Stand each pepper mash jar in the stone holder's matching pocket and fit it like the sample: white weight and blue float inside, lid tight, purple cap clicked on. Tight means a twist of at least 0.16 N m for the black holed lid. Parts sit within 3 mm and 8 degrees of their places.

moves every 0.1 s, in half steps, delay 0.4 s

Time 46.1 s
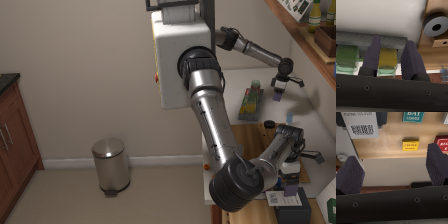C530 R579702473500600500509500400094e529643410 L624725659481598501465495406032e561644682

L527538382501504511500
L524548390500502509500
L520552404499502507500
L515548435500500504500
L507542463501500502500
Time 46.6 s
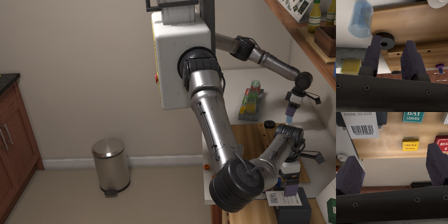C530 R579702473500600500509500400094e529643409 L632730627471596502463491407032e577651661

L503524488
hold
hold
hold
L496512502
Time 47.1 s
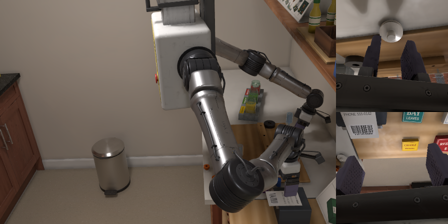C530 R579702473500600500509500400094e529643409 L636742609466594503463489408032e584659634

L495522504501500502500
L493526504
L494520501500500500497
L494514501500500500500
hold
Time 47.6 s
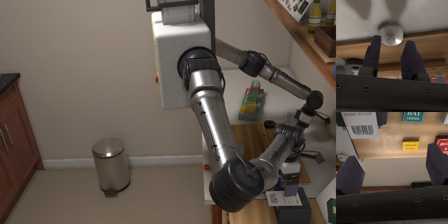C530 R579702473500600500509500400094e529643409 L635744609466594503463490408032e584660633

hold
hold
L501500502500500500497
hold
L502498499500500500497
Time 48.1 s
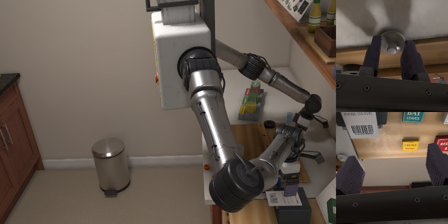C530 R579702473500600500509500400094e529643409 L634748609466594503463489408029e583662630

hold
L500500500500500500497
hold
L498500501500500500497
L500500500
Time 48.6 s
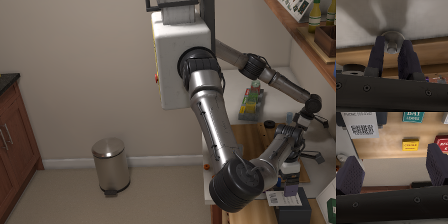C530 R579702473500600500509500400094e529643409 L634748609466594503463489408023e583662630

L500500500500500500497
hold
L500500500500500500497
hold
L500500500500500500497
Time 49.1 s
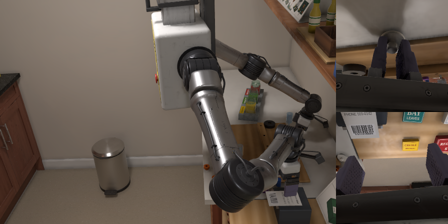C530 R579702473500600500509500400094e529643409 L634748610466594503463489408014e583662630

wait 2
L500496500
L498476505
L495454518499500498500e498472568
L485442547500500496500
L472442576500498491500
L461444597499496489500
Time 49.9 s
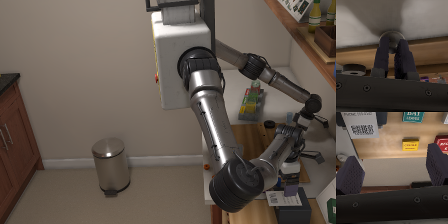C530 R579702473500600500509500400094e529643409 L634747609466594503463489408012e583662630

L458444610499496489500
L457450617498498487500
L455458622500498487500e426454612
L451468624500496487500e424454599
L453468623500496487500
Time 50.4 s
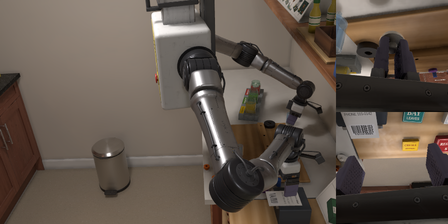C530 R579702473500600500509500400094e529643409 L629734623471596503464492407012e577654657

L453470623498496487500
L452470621498498487500
L453474623500498487500
L453474623499496485500
L455484618498496487500
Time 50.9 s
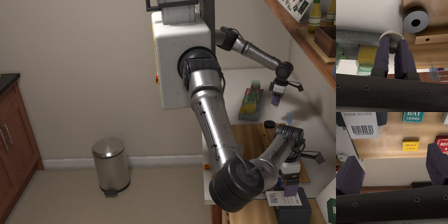C530 R579702473500600500509500400094e529643409 L617724654483599502465496406012e558643685

L459494607499496489500
L470510579500498491500
L482520549e483492506
L493516521501500497500
L499506507
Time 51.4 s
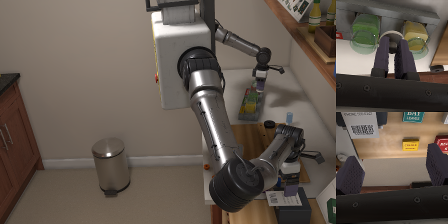C530 R579702473500600500509500400094e529643409 L605717686495600500468499405012e536634699

hold
hold
L502502499499500498500
L502506499
L502510499
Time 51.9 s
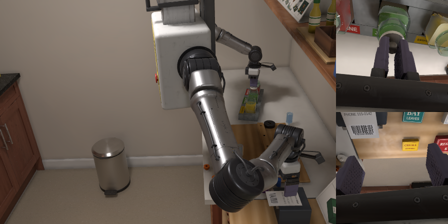C530 R579702473500600500509500400094e529643410 L601720698500600501469500405012e531632702

L501514497
L499516498
L498518501
L499518503
L500518500
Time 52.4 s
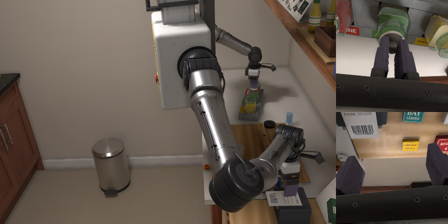C530 R579702473500600500509500400094e529643410 L601721698501600500469500405012e531632701

hold
L500504500
hold
hold
L500500500500500500511
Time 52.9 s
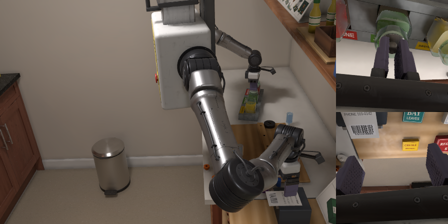C530 R579702473500600500509500400094e529643410 L601726698500600500469500405012e532634700

hold
L500500500
hold
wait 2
L499496498
L499480494
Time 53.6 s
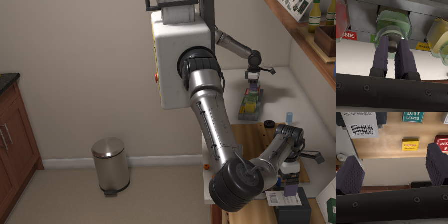C530 R579702473500600500509500400094e529643410 L601726698501600500469500405019e533635700

L494466483500500500508
L484472450500502500500
L472488416500504500500
L463500387498506501500
L457500376500506500500
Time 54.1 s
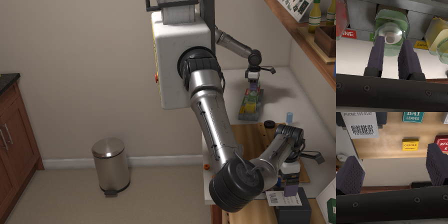C530 R579702473500600500509500400094e529643410 L601724697500600500469500405023e532634701

L457500370500506500500e507508496
L457502370498506501500e518514491
L460504373498506501500
L457508372
L457510370500506500500
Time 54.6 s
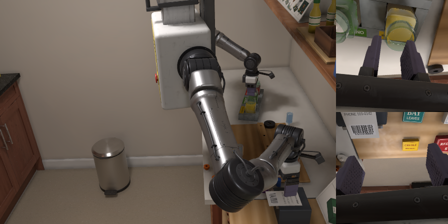C530 R579702473500600500509500400094e529643410 L592721672501600501465501406031e528632702

L457508372500506500500
L457508372498506501500
L457510372498506501500e556558450
L457510370500506500500e560566440
L459508371500506500500e558572427
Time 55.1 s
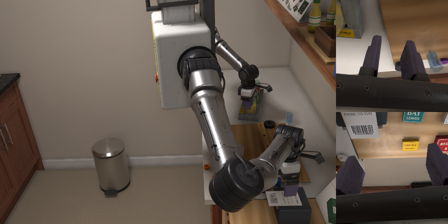C530 R579702473500600500509500400094e529643410 L581722638501600500460501408031e535640698

L457508372501506502500e551576417
L457508372501506502500e548574407
L457510372500506500500e544572398
L457510372e540570389
L456510373498506501500e532566382
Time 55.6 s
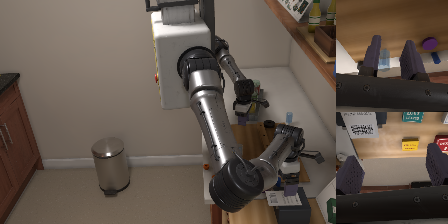C530 R579702473500600500509500400094e529643409 L570724605501600500456500410031e548656684

L457510372498506501500e525562377
L457516372500506500500e514556373
L458524373500506500500e504548371
L457530376500506500500e494542374
L459534380500504500500e487536377
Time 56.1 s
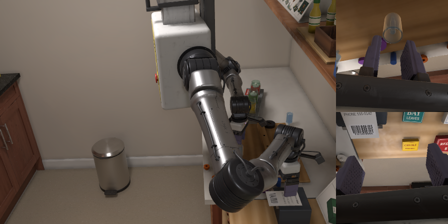C530 R579702473500600500509500400094e529643410 L559727572500600500451500413031e559675657

L462540390498504501500e481528389
L469544404498504501500
L479546439499504498500
L488542466
L497528488
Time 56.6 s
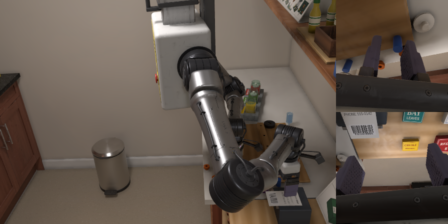C530 R579702473500600500509500400094e529643410 L548734540500600501448501415031e560687623

hold
hold
hold
L499512503
L498524505
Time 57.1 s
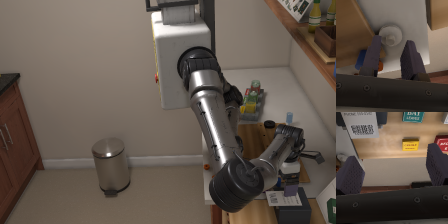C530 R579702473500600500509500400094e529643410 L544744527501600500446501416031e555691608

L498528505
L499522503500500500497
L500514500
hold
hold
hold
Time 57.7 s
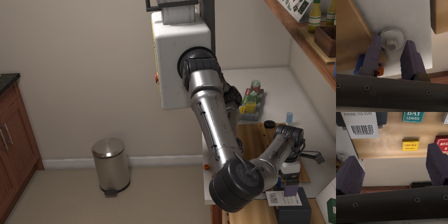C530 R579702473500600500509500400094e529643409 L543747528501600500446500416031e553692609

hold
hold
L500500500500500500497
hold
L500500500500500500497
hold
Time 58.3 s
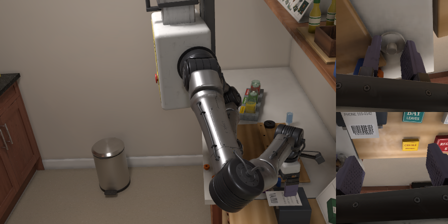C530 R579702473500600500509500400094e529643409 L543749528501600500446500416029e553692609

L500500500500500500497
hold
L500500500500500500497
hold
L500500500501500502497
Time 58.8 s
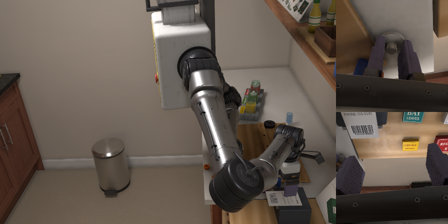C530 R579702473500600500509500400094e529643409 L543749528501600500446500416023e553692609

hold
L500500500500500500497
hold
hold
L500494500500500500497
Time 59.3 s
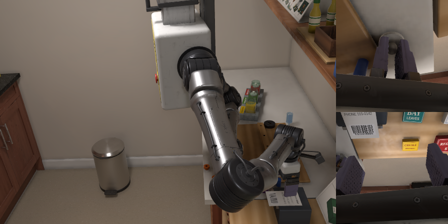C530 R579702473500600500509500400094e529643409 L543749528500600500446500416014e553692609

L501474502
L504448507
L512424530e529482533
L519416557e537476558
L531430592500498500500e535472590
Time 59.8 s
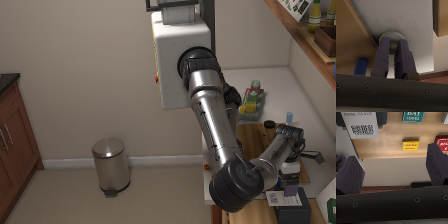C530 R579702473500600500509500400094e529643409 L543748528500600500446500416012e553692609

L537450613
L542462627
L543464628501498502500
L543470628e501446631
L543478628500498500500e492438631
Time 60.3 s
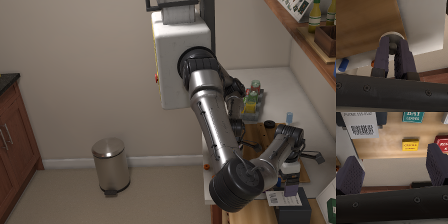C530 R579702473500600500509500400094e529643410 L548730542500600500446500416012e560688620

L543486630502498499500e480434628
L543490630502496499500e468432622
L545492629e460426615
L545492629500498500500
L543492630
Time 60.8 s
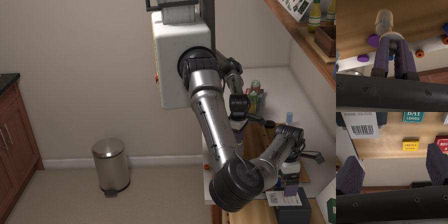C530 R579702473500600500509500400094e529643409 L559723575500600499448500415012e561675654

L543492630500498500500
L544492632
L543490630500496500500
L543490630
L543490630e453436541
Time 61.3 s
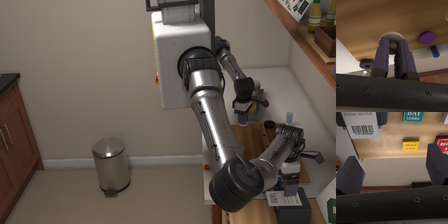C530 R579702473500600500509500400094e529643409 L571720609500600500449500414012e550656683

L546490631502498499500
L543492630
L540494623500498500500
L536498611500498500500
L530510583
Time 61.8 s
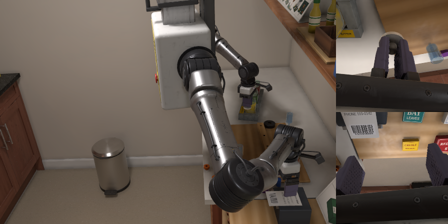C530 R579702473500600500509500400094e529643409 L582718643500600500451500413012e535638698

L518520551
L506518522
hold
hold
hold
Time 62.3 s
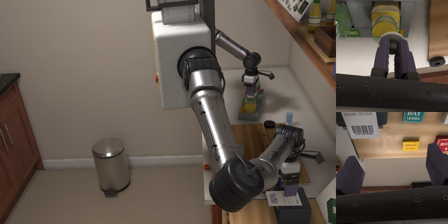C530 R579702473500600500509500400094e529643409 L592718670500600500452500412012e528631702

L502504499
L502508499
L502510499
L500512500
L500514500
L500518500
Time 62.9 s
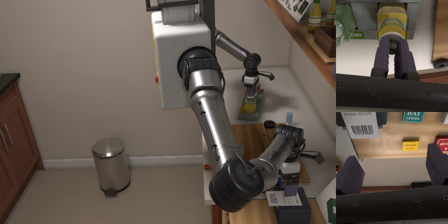C530 R579702473500600500509500400094e529643410 L592720672500600500452500412012e529632702

L500518500
L500518500
L500510500
hold
hold
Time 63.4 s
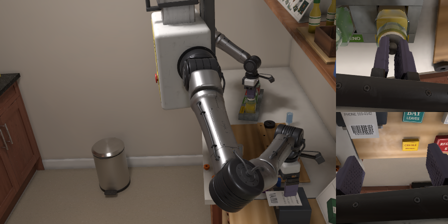C530 R579702473500600500509500400094e529643410 L593724672500600500452500412012e530634701

hold
L500500500500498500511
hold
L500500500500500500500
hold
hold
